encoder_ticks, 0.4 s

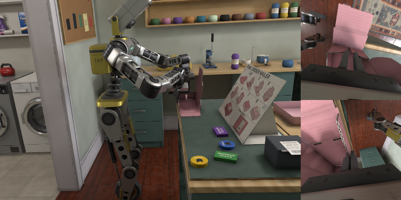R joints 52 40 -71 112 72 -70 -27, 378 -53 913, 0 44 -90, -100 -1 -1, 3. L joints 58 25 -67 100 58 -99 -24, 440 82 933, 9 0 -100, 100 2 9, 16. Torso joints 479. Base. Camera 323 -1507 1375, -7 95 -30, 100 6 -5
2642,2505,1242,3318,2871,1249,1746,3,2704,2337,1288,3183,2703,917,1772,16,479,0,0,2048

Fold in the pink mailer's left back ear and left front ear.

2638,2504,1241,3316,2870,1252,1747,0,2696,2338,1283,3187,2698,921,1776,16,479,0,0,2048
